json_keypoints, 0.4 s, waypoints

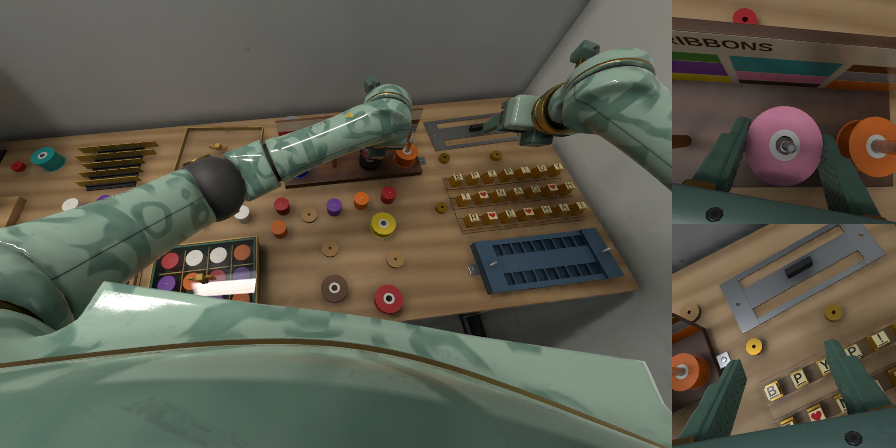R 563 -273 176, 57 1 -82, 1 -100 0, 65. L 573 -16 78, 50 4 -87, 9 -100 0, 54. Base. Camera 122 8 568, 43 6 -90, 14 -99 0
{"right": {"points": [494.9, -274.1, 274.9, 562.6, -230.9, 176.3, 563.5, -315.6, 176.1]}, "left": {"points": [512.9, -20.7, 182.3, 575.8, -52.6, 78.4, 569.3, 20.9, 78.1]}, "base": [0.0, 0.0, 0.000]}

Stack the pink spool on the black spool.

{"right": {"points": [494.8, -273.9, 275.1, 562.6, -230.7, 176.5, 563.4, -315.4, 176.3]}, "left": {"points": [513.1, -19.8, 154.7, 575.8, -48.7, 50.9, 569.8, 18.8, 50.5]}, "base": [0.2, -0.1, 0.000]}
